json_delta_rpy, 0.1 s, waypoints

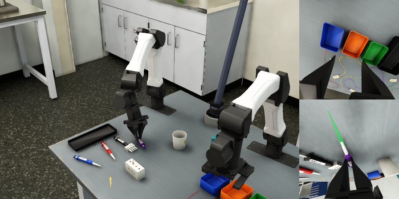R 339 -174 879, 15 48 -86, -90 42 8, 12. L 398 289 968, -2 -4 -100, -2 100 -4, 75. Camera 1185 632 1713, -66 -58 -49, -65 76 -2

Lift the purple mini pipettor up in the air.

{"right": {"position": {"x": 6.6, "y": 14.6, "z": 48.5}, "rotation": {"roll": 6.7, "pitch": 3.2, "yaw": -4.2}, "grip": 0.03}, "left": {"position": {"x": 4.0, "y": -74.9, "z": 13.6}, "rotation": {"roll": -12.0, "pitch": -4.3, "yaw": 1.1}, "grip": 0.97}}
